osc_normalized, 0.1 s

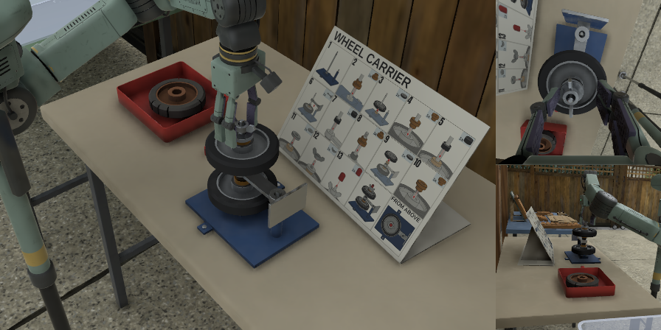R 378 -454 221, 0 0 -100, -98 18 0, 60. Base. Camera -391 -926 915, 65 38 -66, 51 -86 0

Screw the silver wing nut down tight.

[-0.046, -0.037, 0.000, 0.000, -0.001, 0.035, 0.00, 0.000, 0.000, 0.000]
